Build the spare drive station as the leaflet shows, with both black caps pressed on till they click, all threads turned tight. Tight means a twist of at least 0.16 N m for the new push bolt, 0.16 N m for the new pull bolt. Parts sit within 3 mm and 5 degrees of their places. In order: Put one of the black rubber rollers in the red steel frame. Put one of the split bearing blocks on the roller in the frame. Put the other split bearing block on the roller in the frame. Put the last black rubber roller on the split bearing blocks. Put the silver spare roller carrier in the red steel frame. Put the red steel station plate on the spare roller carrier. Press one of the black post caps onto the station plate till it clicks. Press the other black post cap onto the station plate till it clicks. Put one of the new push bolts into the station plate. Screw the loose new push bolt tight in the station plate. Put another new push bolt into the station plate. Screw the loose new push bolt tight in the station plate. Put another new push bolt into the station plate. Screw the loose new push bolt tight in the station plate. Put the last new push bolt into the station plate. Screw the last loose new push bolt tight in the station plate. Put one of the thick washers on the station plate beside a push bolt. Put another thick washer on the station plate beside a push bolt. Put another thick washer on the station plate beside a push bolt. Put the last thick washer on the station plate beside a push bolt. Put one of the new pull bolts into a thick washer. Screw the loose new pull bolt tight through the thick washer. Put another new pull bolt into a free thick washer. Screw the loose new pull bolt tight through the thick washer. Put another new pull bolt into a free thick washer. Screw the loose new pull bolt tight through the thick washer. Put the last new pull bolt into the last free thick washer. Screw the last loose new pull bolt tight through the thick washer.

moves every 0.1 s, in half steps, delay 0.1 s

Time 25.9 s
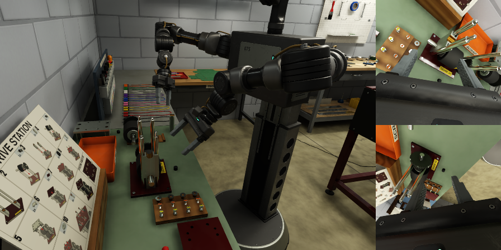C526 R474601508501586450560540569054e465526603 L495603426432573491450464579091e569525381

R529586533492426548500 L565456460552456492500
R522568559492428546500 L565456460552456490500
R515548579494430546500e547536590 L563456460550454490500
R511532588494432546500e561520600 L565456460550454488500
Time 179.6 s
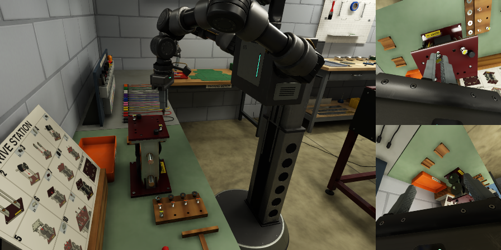C526 R472571573485588455595500469100e515518655 L479581454501600500475500403012e524495418

L479546523502474500500
L492548506
L500534498500498502500
hold
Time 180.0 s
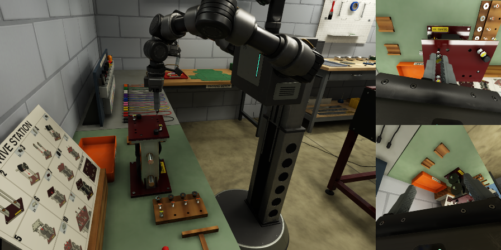C526 R472571573485588455595500469100e515518655 L472585463501600500502500400012e518501425

hold
hold
hold
L500508498
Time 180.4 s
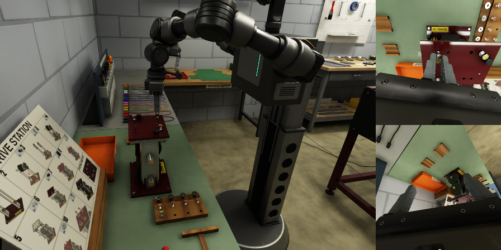C526 R472571573485588455595500469100e515518655 L472588463500600500502500400012e518502424

L500516496
L500520498
L500516500
L502510500
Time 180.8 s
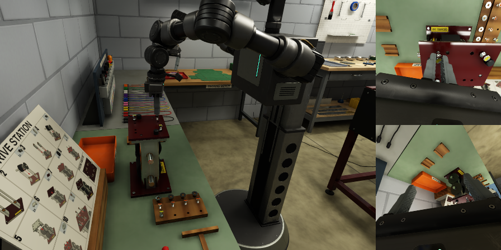C526 R472571573485588455595500469100e515518655 L472591462500600500502500400012e517504424

hold
hold
hold
L500502498500548498500e504488506
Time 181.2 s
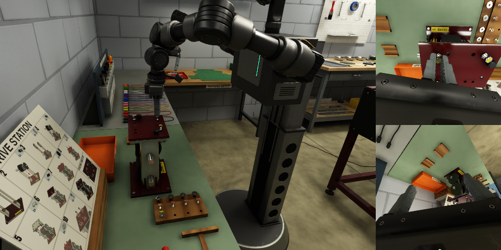C526 R472571573485588455595500469100e515518655 L472592463500600500502500400012e517504424

L500500498500598500500
L500500498500630500500
L500500498500636500500e507470516
L500500498500634500500
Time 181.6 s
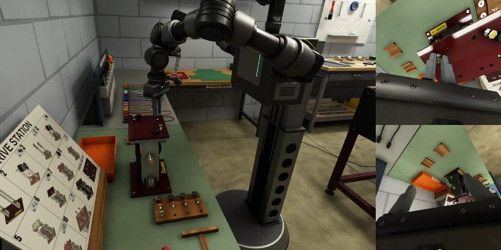C526 R472571573485588455595500469100e515518655 L472592463500600500444500417012e518502425

L500500498500634500500
L500500498500636500500
L500500498500634500500
L500500498500634502500e502494504
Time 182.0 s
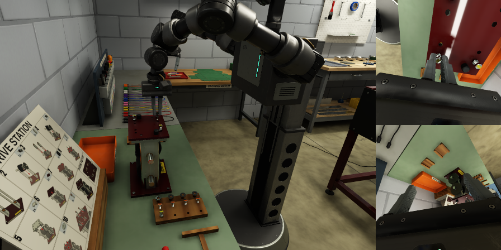C526 R472571573485588455595500469100e515518655 L472592463501600500402501480012e519497428

L500500498500634502500
L500500498500634500500e498504498
L500500500500634500500e498504500
L500500500500634500500
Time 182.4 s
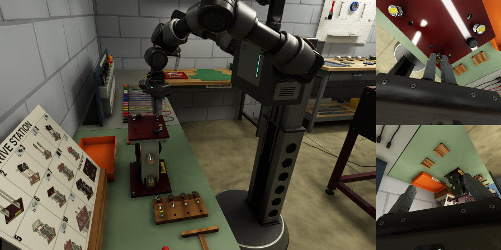C526 R472571573485588455595500469100e515518655 L472592463500600500422500563012e519495430

L500500500502636502500e500500500
L500500500500636502500e500500498
L500500500500634500500e498504496
L500500500500636500500e498502500
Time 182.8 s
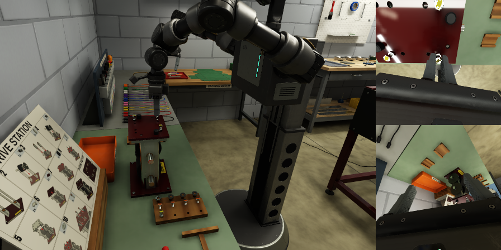C526 R472571573485588455595500469100e515518655 L472592463500600500510500600012e519495430

L500500500502634500500
L500500500502634500500e502498500
L500500500500636500500e500502498
L500500500500634500500
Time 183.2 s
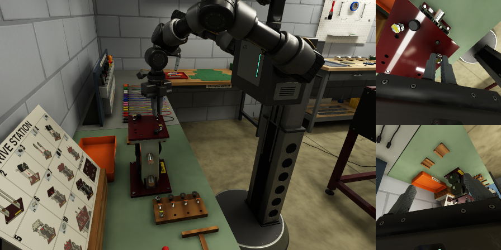C526 R472571573485588455595500469100e515518655 L472592463500600500583500556012e519495430

L500500500502636500500e500502498
L500500500502634502500
L500502498500628500510
L500500498500586500500
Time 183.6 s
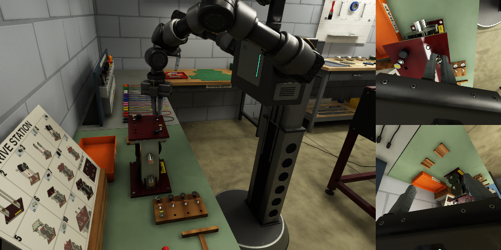C526 R472571573485588455595500469100e515518655 L472592463500600500598500481012e519495430

L500500498500540500500
hold
L500500500500492500500
L500498500500450500500
